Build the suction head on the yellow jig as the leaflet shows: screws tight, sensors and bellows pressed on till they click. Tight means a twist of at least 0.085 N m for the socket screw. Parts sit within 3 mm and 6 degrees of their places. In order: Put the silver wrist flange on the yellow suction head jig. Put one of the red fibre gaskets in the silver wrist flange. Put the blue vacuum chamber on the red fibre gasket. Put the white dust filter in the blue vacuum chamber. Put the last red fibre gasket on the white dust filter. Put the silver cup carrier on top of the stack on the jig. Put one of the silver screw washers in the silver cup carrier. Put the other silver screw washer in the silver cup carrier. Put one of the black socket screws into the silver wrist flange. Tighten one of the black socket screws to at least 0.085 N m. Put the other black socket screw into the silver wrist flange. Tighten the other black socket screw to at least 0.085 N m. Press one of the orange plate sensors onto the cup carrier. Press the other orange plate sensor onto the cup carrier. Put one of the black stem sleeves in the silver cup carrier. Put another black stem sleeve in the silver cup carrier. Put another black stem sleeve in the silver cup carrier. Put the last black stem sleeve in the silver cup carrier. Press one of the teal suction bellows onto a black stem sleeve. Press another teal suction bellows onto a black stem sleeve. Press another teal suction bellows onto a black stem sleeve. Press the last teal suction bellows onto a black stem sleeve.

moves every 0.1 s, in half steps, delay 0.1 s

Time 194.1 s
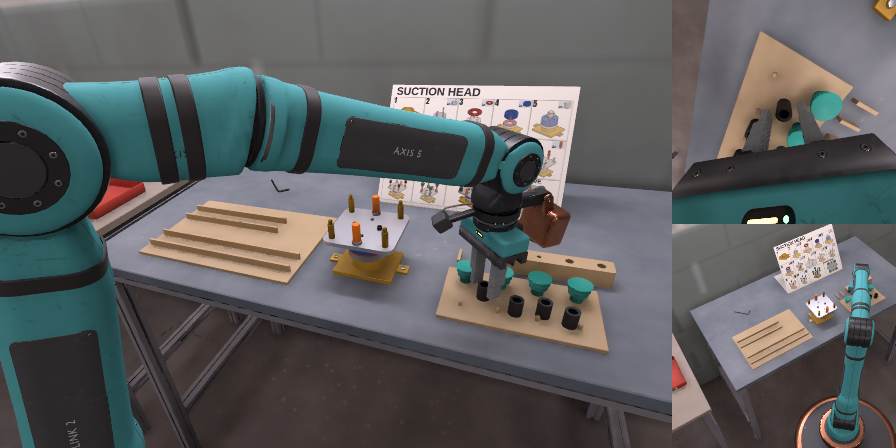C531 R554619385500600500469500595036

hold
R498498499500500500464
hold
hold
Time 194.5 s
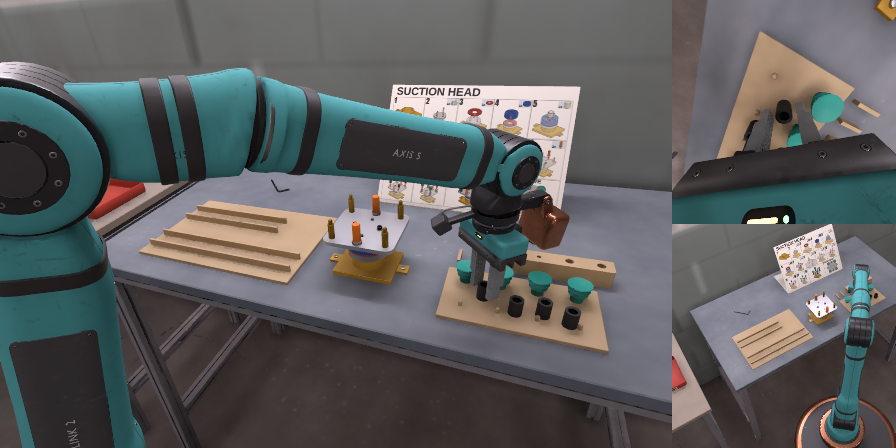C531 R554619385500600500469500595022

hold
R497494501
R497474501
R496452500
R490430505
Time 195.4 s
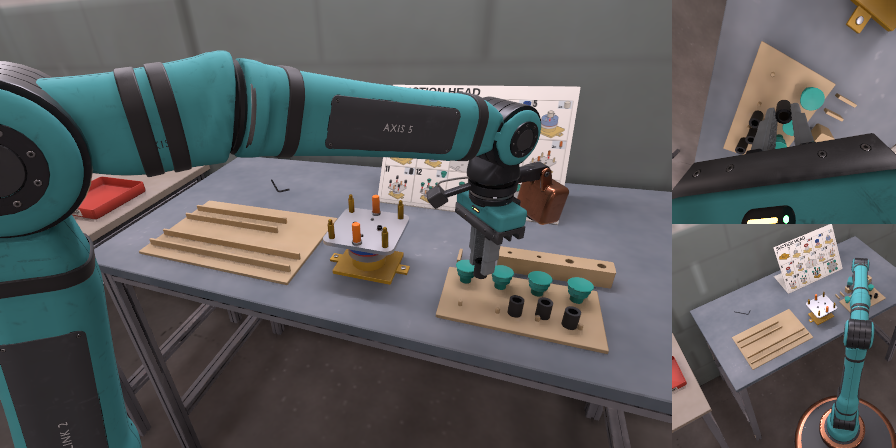C531 R552606387500600500469500595021

R389424596
R379434604
R377440608
R375446608
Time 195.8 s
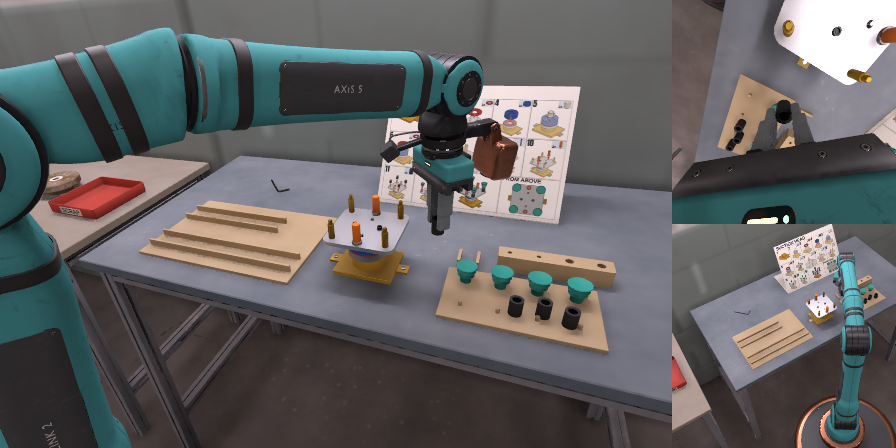C531 R534593403500600499469501595021

R375450608
R378458606
R385466598
R406482581
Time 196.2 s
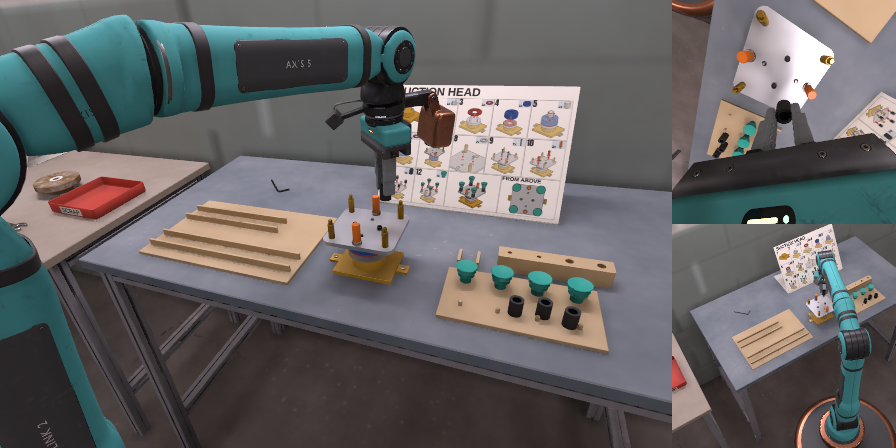C531 R514584421500600499469501595021

R431500559
R461516532
R482526515
R494524501
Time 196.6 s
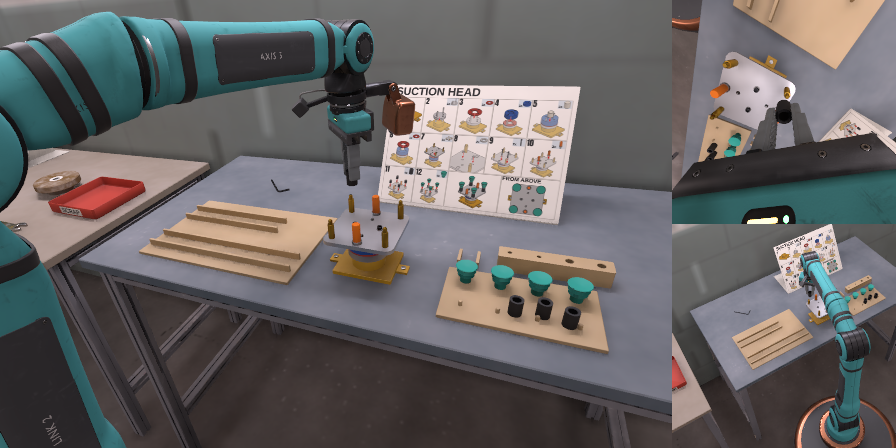C531 R501583433500600499469501595021

R498518499
hold
hold
R498500499
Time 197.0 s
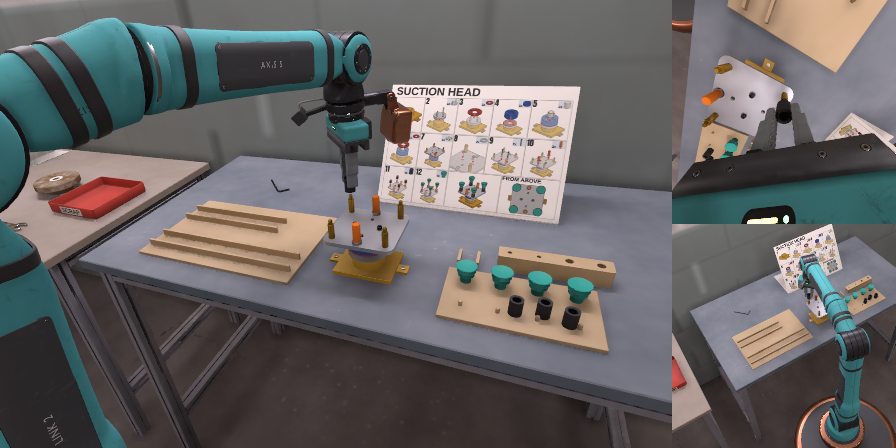C531 R500587434500600500469500595021

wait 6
R499498497
hold
hold
R499502497
R499508497
R499514497
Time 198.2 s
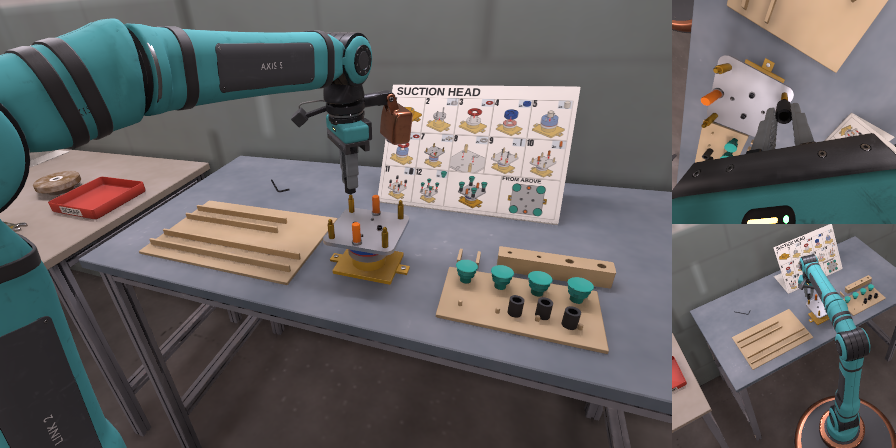C531 R500587434500600500469500595021

R498518499
R498518499
R498520499
R500522500
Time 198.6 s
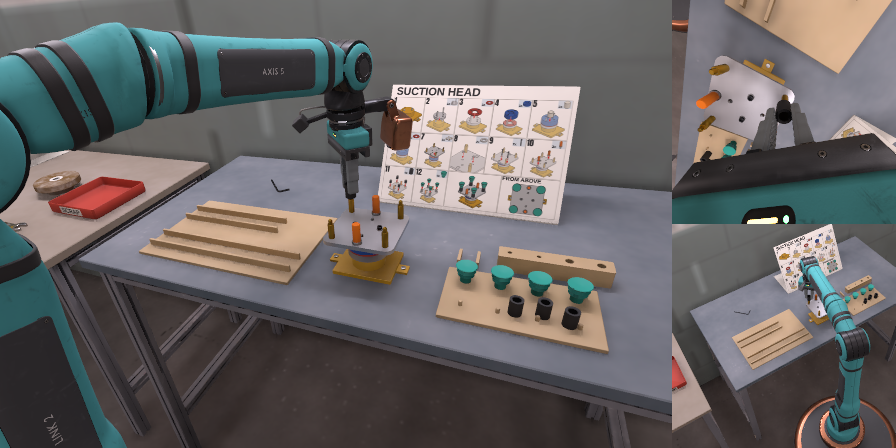C531 R500590433500600500469500595021

R498528499
R499532497
R499530497
R499524497
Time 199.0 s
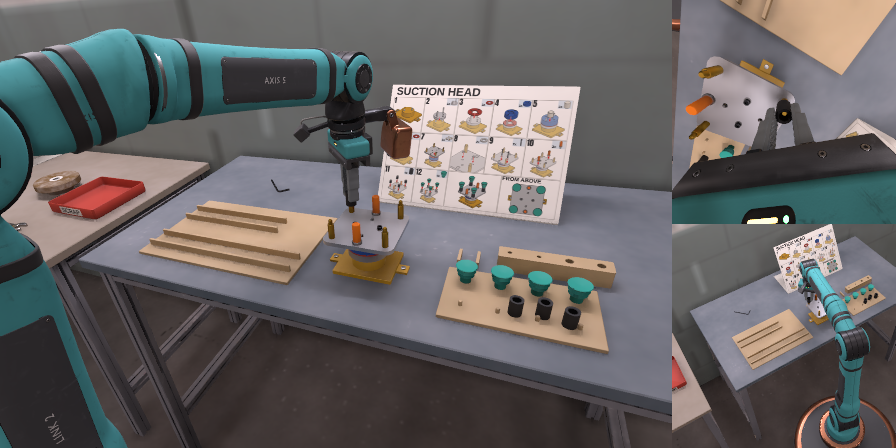C531 R500595434500600500469500595021

R499518497
hold
hold
hold
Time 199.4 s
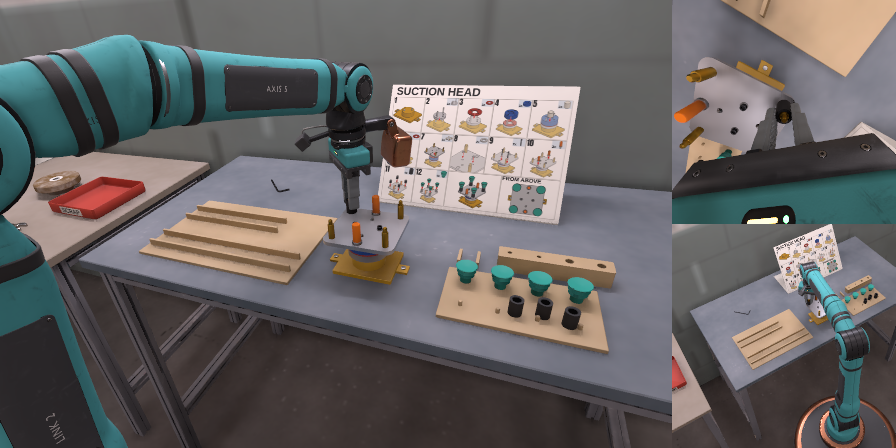C531 R500599434500600500469500595021

R499500497500500500515
hold
hold
hold
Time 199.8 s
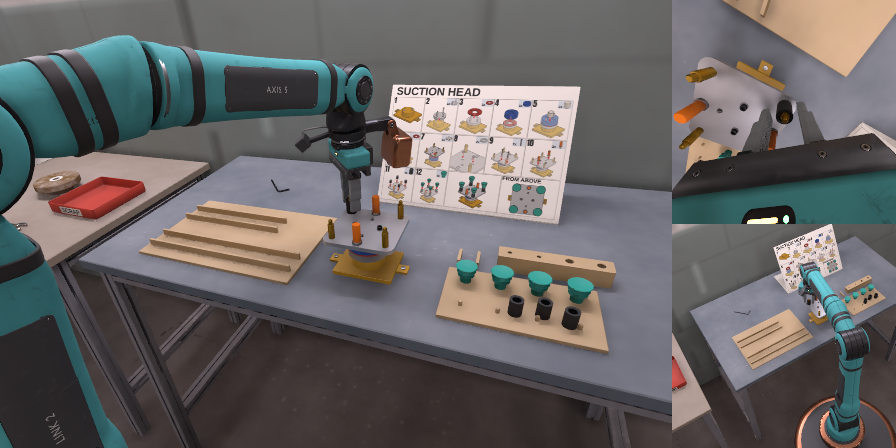C531 R500599433500600500469500595036

R498484499
R498464499
R502444497
R510434487
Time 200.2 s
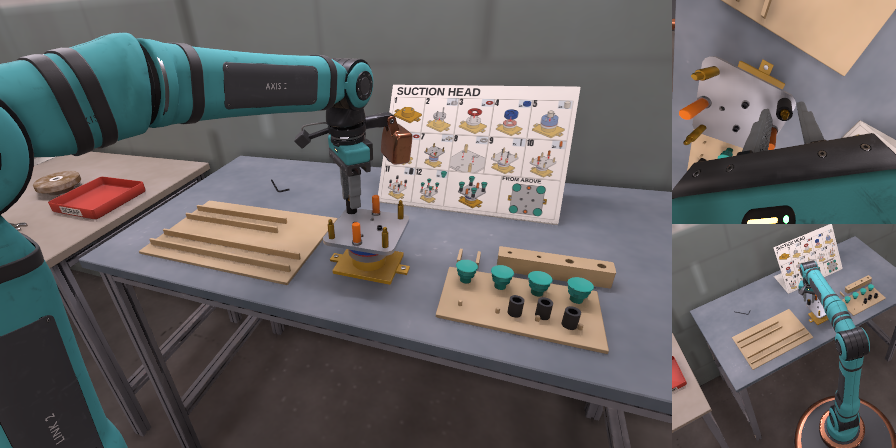C531 R500596433500600500469500595036

R529438471
R553450448
R582470424
R603492401
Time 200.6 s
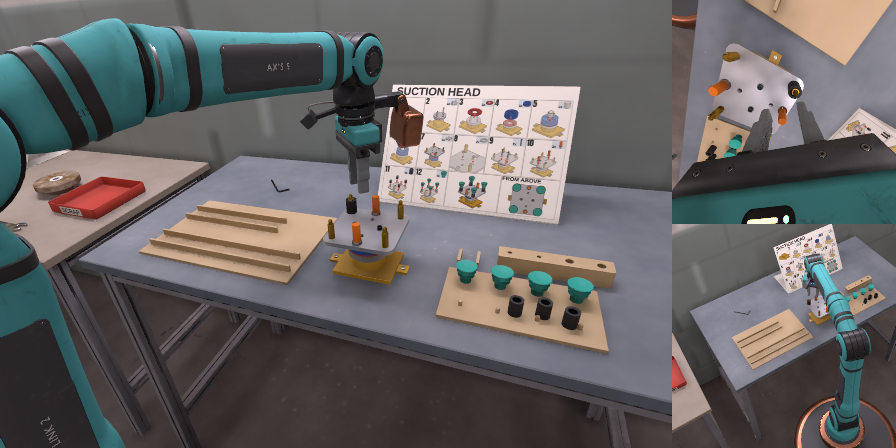C531 R506586428500600500469500595036

R617510391
R622522385
R622530385
R621538384
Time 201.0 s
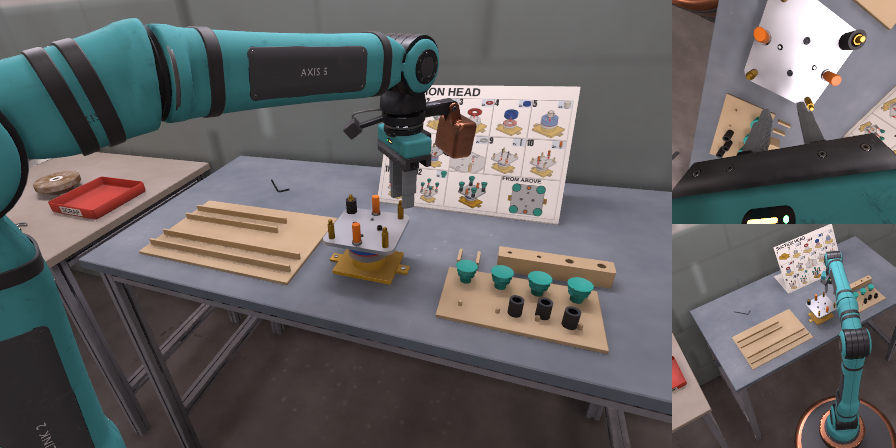C531 R523588412499600500469499595036

R620542386
R620544386499500497500
R618546389
R614550392
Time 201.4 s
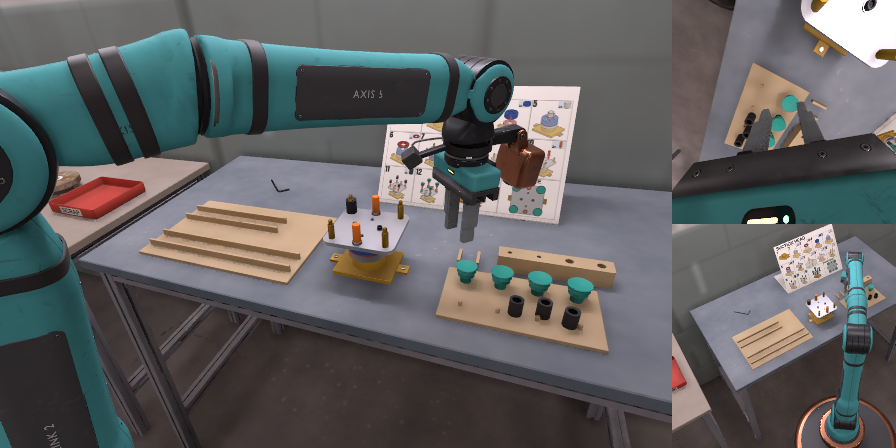C531 R546595391499600501469499595036

R597550407
R575550428
R546544456
R523542479
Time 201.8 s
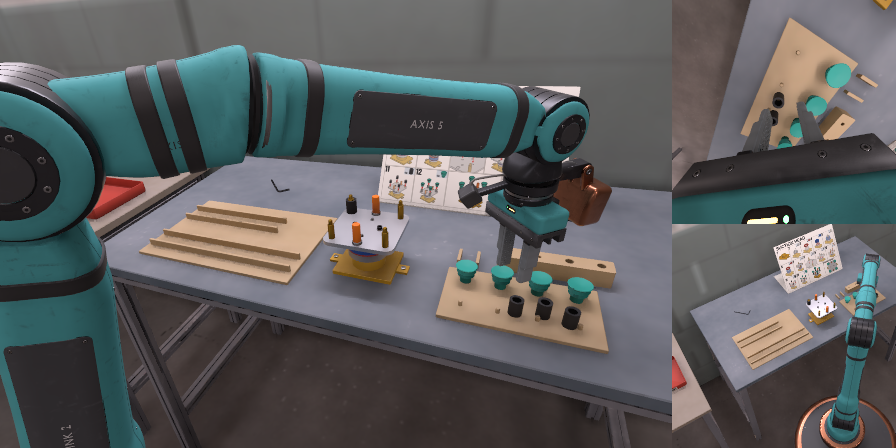C531 R562604376499600501469499595036

R508532491
R499522497
R498512499
R497504501
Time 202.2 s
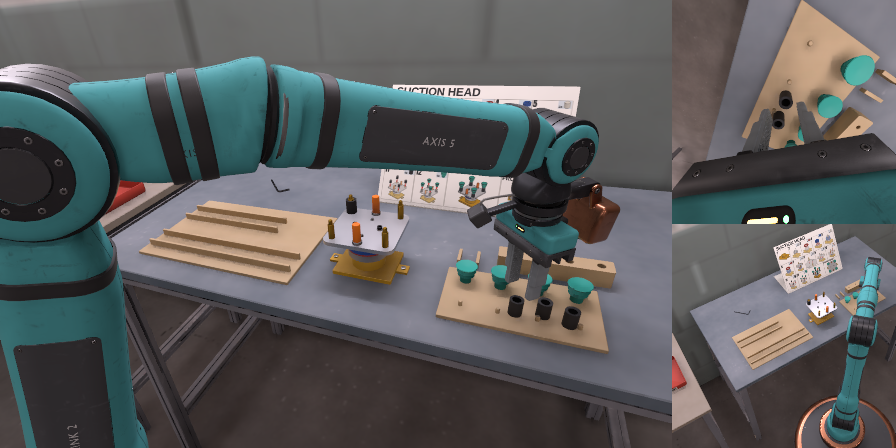C531 R564610374500600500469500595036

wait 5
R497496501
hold
hold
R496518502
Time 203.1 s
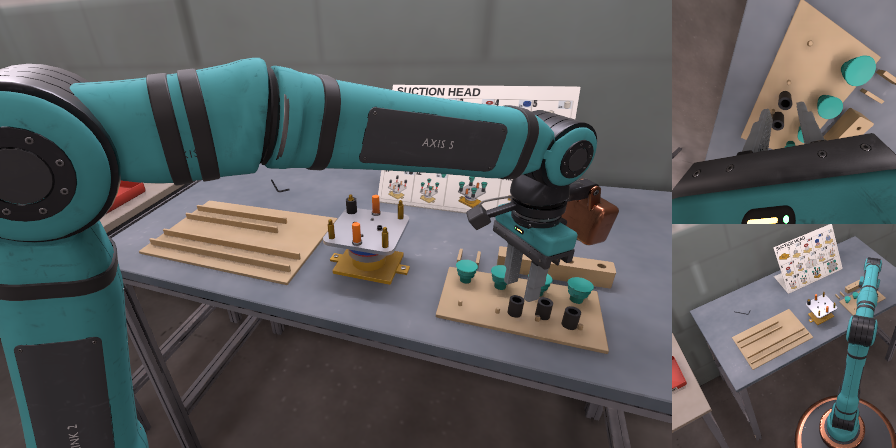C531 R564610374500600500469500595036

R495538504
R495550504
R496542502
R496526500
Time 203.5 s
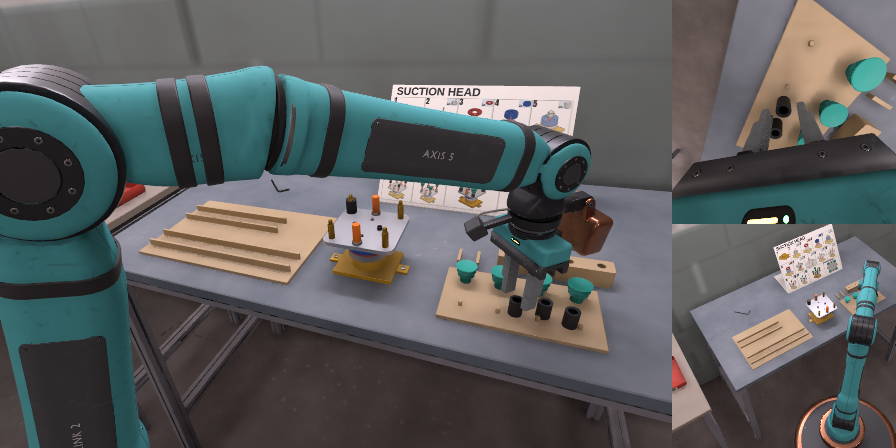C531 R564615375500600500469500595036

hold
hold
hold
R498496499500500500464
hold
